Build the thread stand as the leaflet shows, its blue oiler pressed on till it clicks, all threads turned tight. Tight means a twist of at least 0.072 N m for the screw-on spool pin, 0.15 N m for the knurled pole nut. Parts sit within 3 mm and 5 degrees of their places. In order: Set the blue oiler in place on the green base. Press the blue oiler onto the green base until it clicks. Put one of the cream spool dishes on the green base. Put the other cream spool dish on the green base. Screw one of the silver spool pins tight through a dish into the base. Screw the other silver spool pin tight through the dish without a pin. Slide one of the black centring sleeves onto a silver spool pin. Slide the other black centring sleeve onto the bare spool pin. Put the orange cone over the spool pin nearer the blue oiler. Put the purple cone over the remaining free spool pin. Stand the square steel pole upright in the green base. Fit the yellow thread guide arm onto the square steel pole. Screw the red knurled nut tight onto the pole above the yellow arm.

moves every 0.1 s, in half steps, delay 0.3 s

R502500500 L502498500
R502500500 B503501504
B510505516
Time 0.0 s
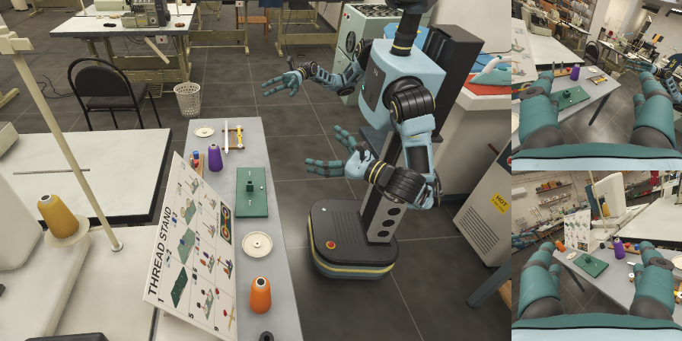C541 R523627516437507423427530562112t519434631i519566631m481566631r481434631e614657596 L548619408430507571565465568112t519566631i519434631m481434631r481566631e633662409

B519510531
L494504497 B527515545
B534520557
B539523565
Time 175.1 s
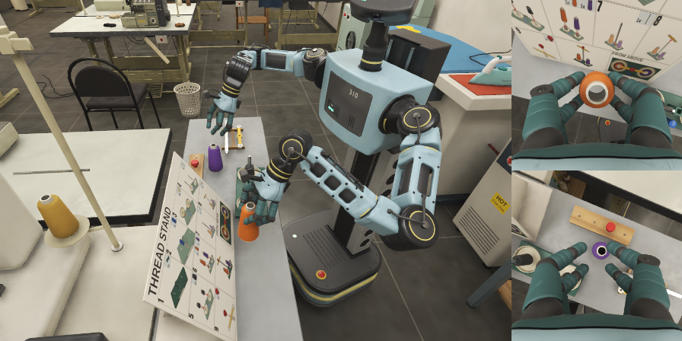C541 R465641467460590480454500589025t518479631i519521631m481521631r481480631e500608552 L498640376452587489478500598029t519522630i519477630m481477630r481524630e583627348

L508470639502542498500
L503488636502522500500e429486542
L494512612e443482534
L488528583e462492527
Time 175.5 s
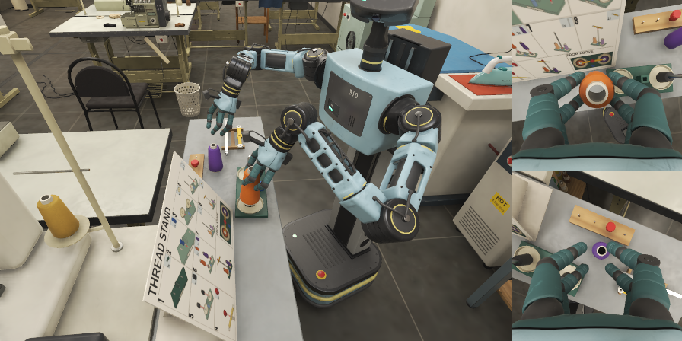C541 R465641467460590480454500589025t518479631i519521631m481521631r481480631e500608552 L499632400452587507514500599029t519522630i519477630m481477630r481524630e572626353

L489536545502502500500e484506516
L495534520
L501524504
hold
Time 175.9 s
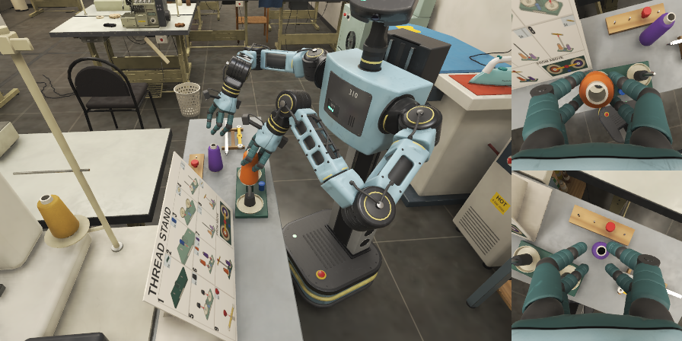C541 R465641467461590480454500589025t518479631i519521631m481521631r481480631e500608552 L497635416452587508517500598029t519522630i519477630m481477630r481524630e564624358

hold
hold
hold
hold
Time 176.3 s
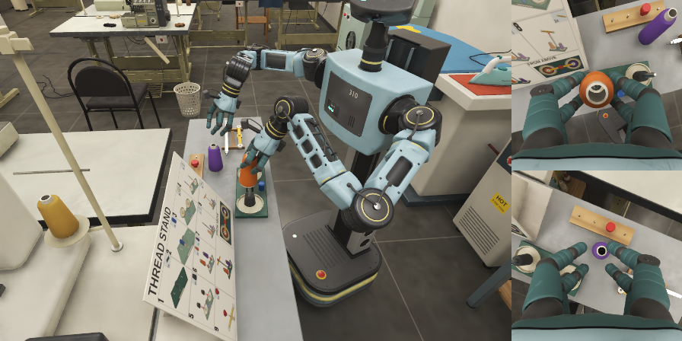C541 R465641467460590480454500589025t518479631i519521631m481521631r481480631e500608552 L497639417452587509518500598029t519522630i519477630m481477630r481524630e565626358

L502498498
L503498496
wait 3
L502502498499500496500
L502508498497500492500
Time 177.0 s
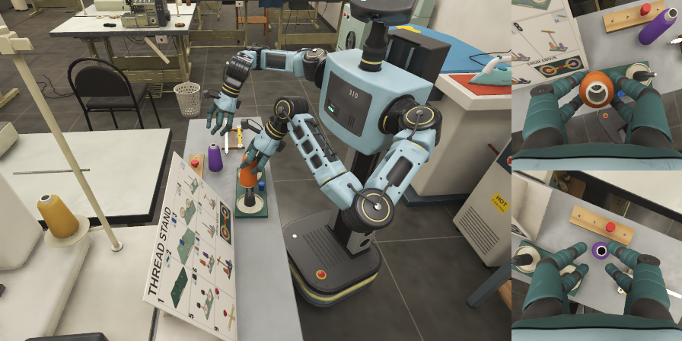C541 R465641467461590480454500589025t518479631i519521631m481521631r481480631e500608552 L497639417452587509518500598029t519522630i519477630m481477630r481524630e565626358

L502528498497500490500
L502548500499500490500
L502568500
L502578498
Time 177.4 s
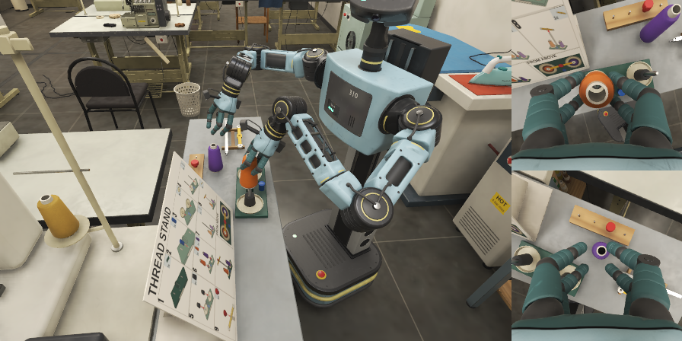C541 R465641467460590480454500589025t518479631i519521631m481521631r481480631e500608552 L497641416456589508518500598029t519522630i519477630m481477630r481524630e564626359

L502582498
L504580499
L504564501
L504544501
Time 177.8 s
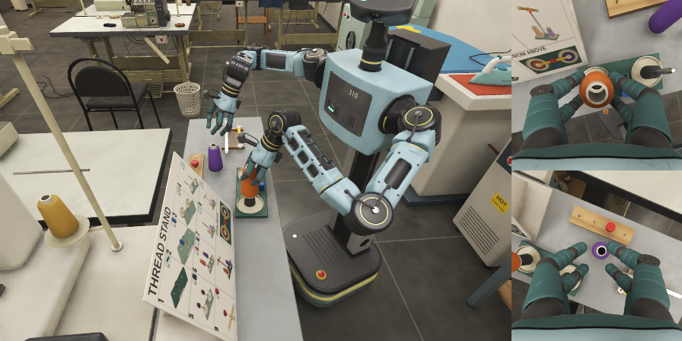C541 R465641467461590480454500589025t518479631i519521631m481521631r481480631e500608552 L497654416459591508518499598029t519522630i519477630m481477630r481524630e568631359

hold
hold
hold
hold
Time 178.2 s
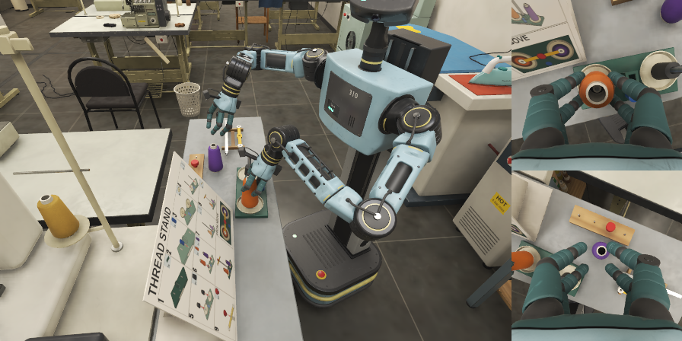C541 R465641467461590480454500589025t518479631i519521631m481521631r481480631e500608552 L497663416458591508518499598029t519522630i519477630m481477630r481524630e571635359

L502500500t500496499i500508498m500508498r500491498
Lt500499500i500499500m500501500r500501500
Lt500502500i500498500m500498500r500502500
Lt500504500i500496500m500496500r500504500
Lt500512500i500490500m500489500r500510500
Lt500517500i500484500m500484500r500516500
Lt500512500i500488500m500488500r500512500
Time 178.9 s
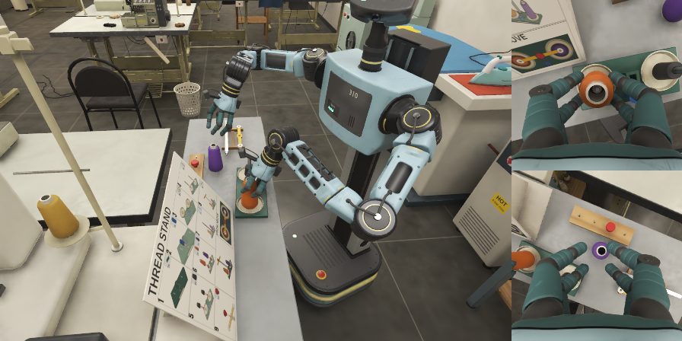C541 R465641467461590480454500589025t518479631i519521631m481521631r481480631e500608552 L497663416458591508518499598034t519525630i519474630m481474630r481526631e571635359

Lt500506500m500494500r500506500
Li500498500
Lt500500501i500500501m500500501
hold
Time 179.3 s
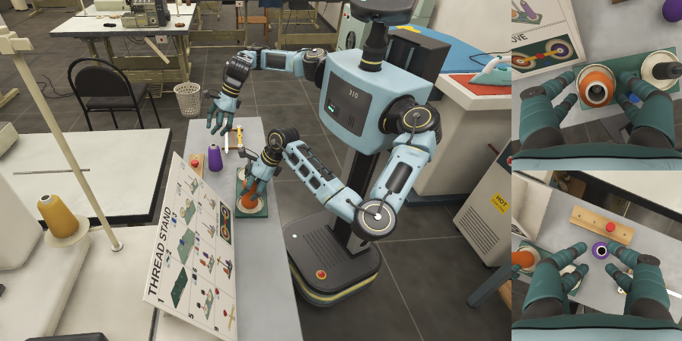C541 R465641467461590480454500589025t518479631i519521631m481521631r481480631e500608552 L497663416458591508518499598062t519539630i519461630m481461630r481539631e571635359

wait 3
R488492514500504502500 L506478499e495486495
R471486530500508502500 L510456497
R448486553500516502500 L512430498
R429488571500524502500 L510416501
R417494585499528504500 L490416527
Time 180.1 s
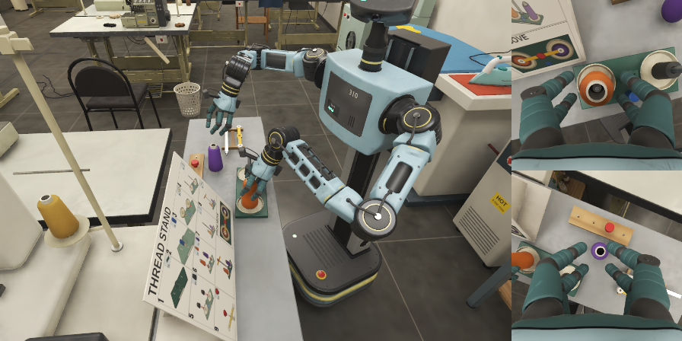C541 R462640470459589481457500590025t518479631i519521631m481521631r481480631e501608553 L498659416458590508518499598062t519539631i519461631m481461631r481539631e570633358

R412496590499530504500 L470428554
R410500590499530506500 L449450586500502500500
R415502585499530506500 L437468604500506502500e418468579
R433508569501524504500 L431482611501514506500
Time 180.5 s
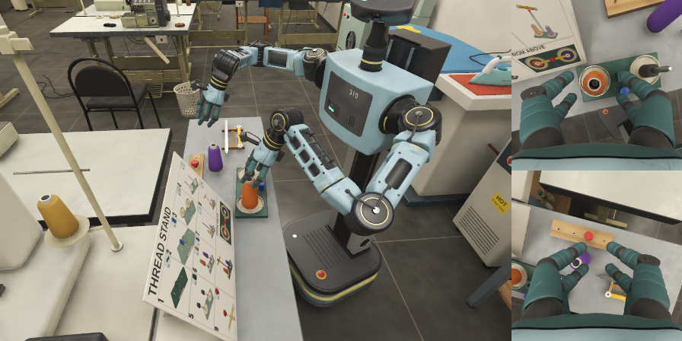C541 R449639483456589486470500595025t518479631i519521631m481521631r481480631e505607558 L496646420458590508518499598062t519539631i519461631m481461631r481539631e563628361

R455512548501516504500 L429488613501520508500
R478510525 L429494611503524510500
R493504509500504502500 L427496611502526512500
R500500502 L424500610504528513500
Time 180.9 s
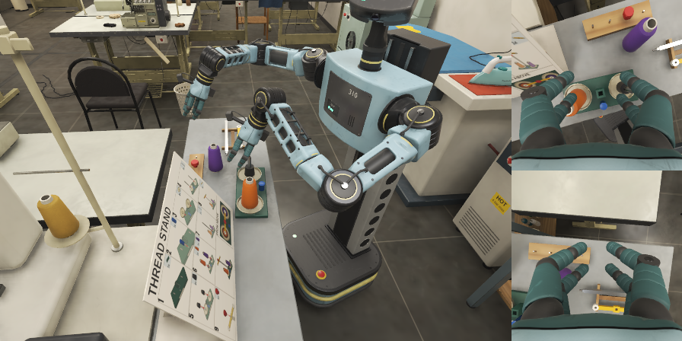C541 R436640496453588493485500599025t518479631i519521631m481521631r481480631e507607560 L484642439458590511524500597062t519539631i519461631m481461631r481539631e549623376

L424508606504528513500
L428526591505524511500e478484584
L437542570505520511500e486492569
L460548541
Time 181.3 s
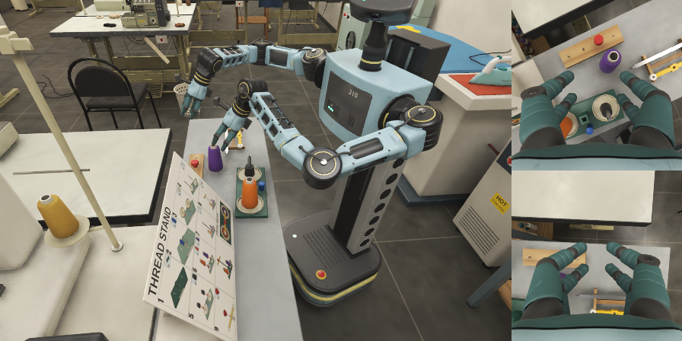C541 R435641497452588494486500599025t518479631i519521631m481521631r481480631e507607561 L471642459456588519540500592062t519539631i519461631m481461631r481539631e542619393

L481544518503508507500
L495530503
hold
L502504498
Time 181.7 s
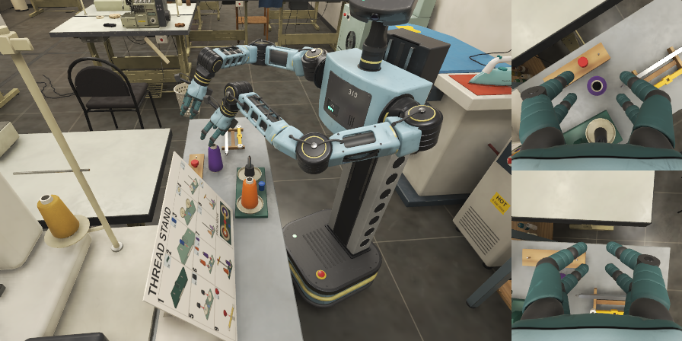C541 R435641497452588494486500599025t518479631i519521631m481521631r481480631e507607561 L462650468454586525548500588062t519539631i519461631m481461631r481539631e541619402

hold
hold
hold
hold
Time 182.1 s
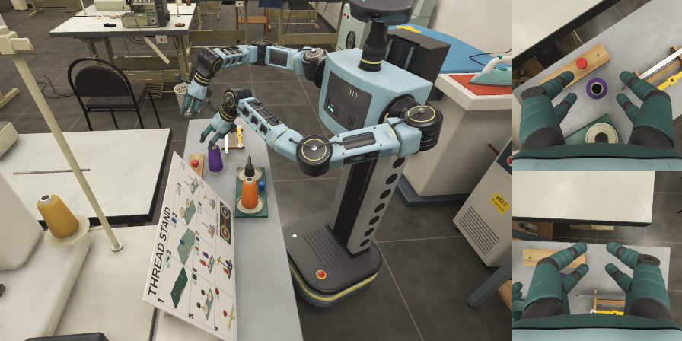C541 R435641497452588494486500599025t518479631i519521631m481521631r481480631e507607561 L462652468454585525549500587062t519539631i519461631m481461631r481539631e541620402

R503498496
R505498497
hold
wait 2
L504518499
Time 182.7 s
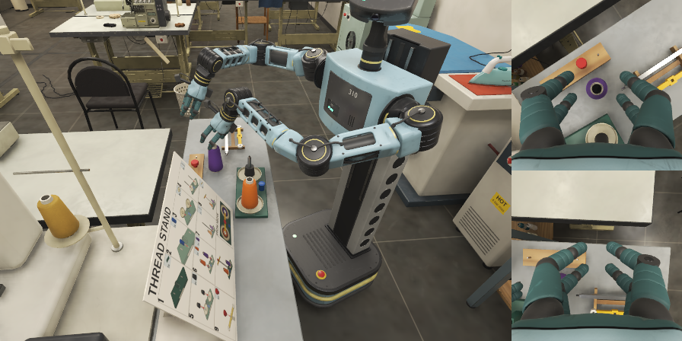C541 R435641497452588494486500599025t518479631i519521631m481521631r481480631e507607561 L462652468454585525549500587062t519539631i519461631m481461631r481539631e541620402

L505540497502498500500
R502498498 L505560497
L505566497
L504564499
L504554499
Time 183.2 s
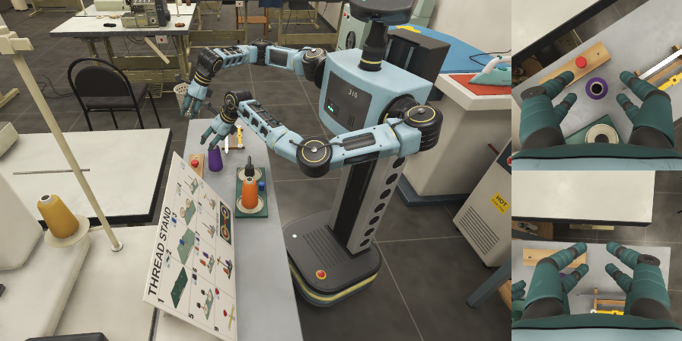C541 R435641497452588494486500599025t518479631i519521631m481521631r481480631e507607561 L462656468454585526548500588062t519539631i519461631m481461631r481539631e542623401

L502532498
L502514498
hold
Lt500494500i500506500m500506500r500494501
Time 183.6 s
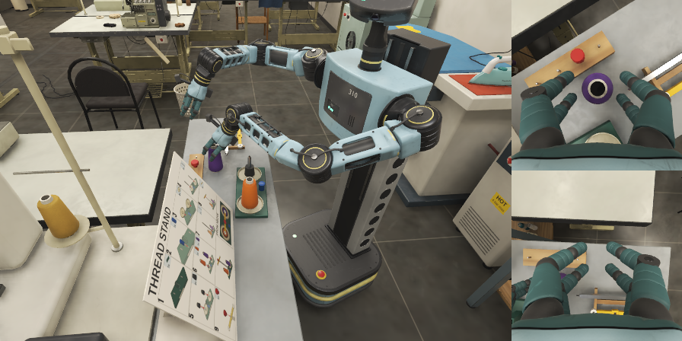C541 R435641497452588494486500599025t518479631i519521631m481521631r481480631e507607560 L462667468454585526548500588062t519539631i519461631m481461631r481539631e544628402

Lt500488500i500512500m500512500r500488501
Lt500488500r500488500
Lt500488500i500512500m500512500r500488500
Lt500489500i500512500m500513500r500488500
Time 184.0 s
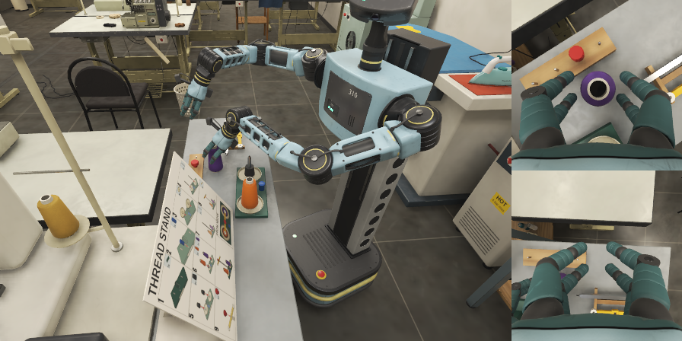C541 R435641497452588494486500599025t518479631i519521631m481521631r481480631e507607560 L462668468454585526548500588057t519536631i519463631m481463631r481537631e544628402

Lt500496499i500506499m500506499r500494499
Lt500493497i500511496m500513496r500488496
Lt500489496i500518493m500520493r500480493
Lt500488496i500519493m500521493r500480493
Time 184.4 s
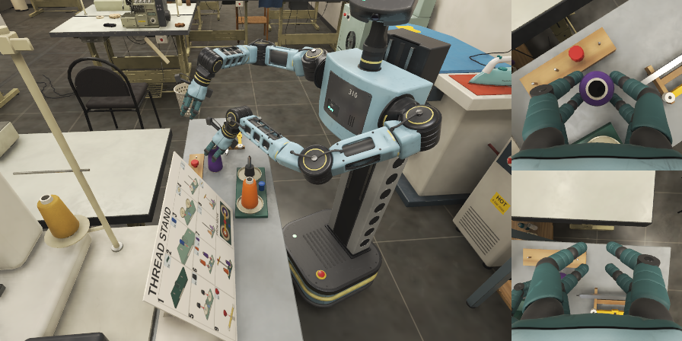C541 R435641497452588494486500599025t518479631i519521631m481521631r481480631e507607560 L462668468454585526548500588032t519524632i519475632m481474632r481525632e544628402

Li500518494m500520493
Li500517494
hold
hold
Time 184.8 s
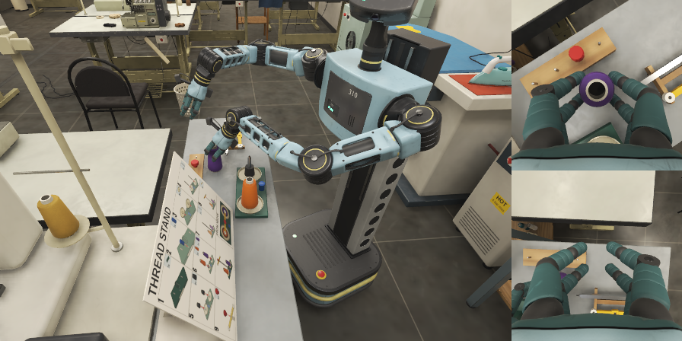C541 R435641497452588494486500599025t518479631i519521631m481521631r481480631e507607560 L462668468454585526548500588030t519523631i519477631m481475631r481524631e544628402

hold
L507476495
L514450490e495482481
L523420481e492472469
L532400474
L543390468
L553390465500498500500
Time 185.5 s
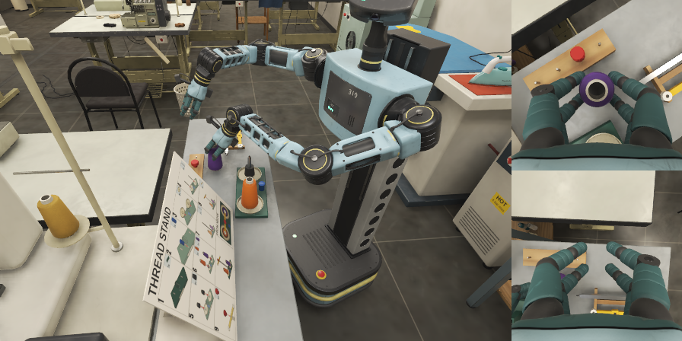C541 R435641497452588494486500599025t518479631i519521631m481521631r481480631e507607560 L463663467453585526548500588029t519523630i519477631m481475631r481524631e543626399

L570402466500496500500
L586418464500494500500
L602440464e516494444
L610460465498494498500
